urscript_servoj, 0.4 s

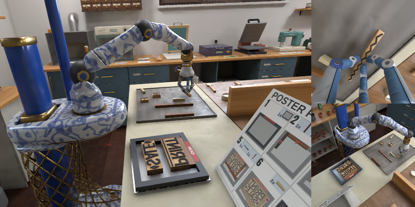R joints -16 55 20 64 -19 63 31, 598 260 51, 1 0 -100, 100 9 1, 15, tips 0 -17 147, 13 8 146, -12 8 146. Torso joints 573. Base. Camera 298 -879 452, 8 92 -39, 99 -11 -4
servoj([-0.2716, 0.9668, 0.3528, 1.1199, -0.3326, 1.1038, 0.5433])
rq_move(228)
set_thumb([0.000, -0.017, 0.147])
set_index([0.013, 0.008, 0.146])
set_middle([-0.012, 0.008, 0.146])
set_torso([0.573])
set_base([0.000, 0.000, 0.0000])

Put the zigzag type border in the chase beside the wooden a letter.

servoj([-0.2167, 0.8266, 0.3167, 1.3176, -0.2762, 1.0379, 0.6973])
rq_move(254)
set_thumb([0.000, -0.012, 0.145])
set_index([0.012, 0.005, 0.145])
set_middle([-0.011, 0.004, 0.145])
